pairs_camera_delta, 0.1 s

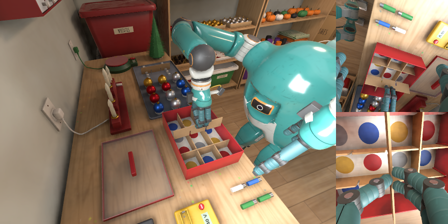R 114 39 570, 8 81 58, 31 53 -79, 0, tips 0 -8 145, 12 7 147, -12 7 147. L 248 87 350, -13 56 82, -80 43 -42, 126, tips 0 75 145, 12 -74 147, -12 -74 147. Base. Camera 534, -4 -72 -69

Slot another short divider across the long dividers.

R: position x=+0 y=+3 z=+2 rotation rx=-0.2 ry=-0.2 rz=+0.2 thumb thumb_x=+0 thumb_y=+11 thumb_z=-5 index index_x=+0 index_y=-10 index_z=-4 middle middle_x=+0 middle_y=-10 middle_z=-4 | L: position x=+0 y=+0 z=+0 | base forward=+0 left=+0 turn_left=+0.0
